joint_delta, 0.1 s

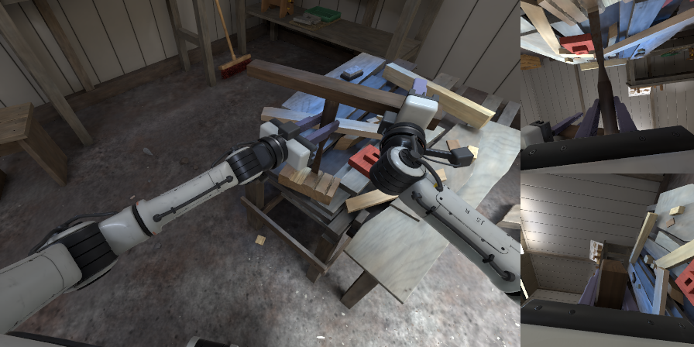R joints 41 29 -53 99 -36 -71 -13, 683 -233 752, 95 -32 0, 0 0 -100, 30. L joints 40 16 -54 80 4 -11 36, 665 -63 665, 76 -64 -8, 64 77 0, 32. Torso joints 80. Base. Head 10 49. Camera 147 13 1046, 64 11 -76, 17 -99 0

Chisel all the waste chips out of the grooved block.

R479622561600582516538470 L496498502494497507499490 B500500500 E500501
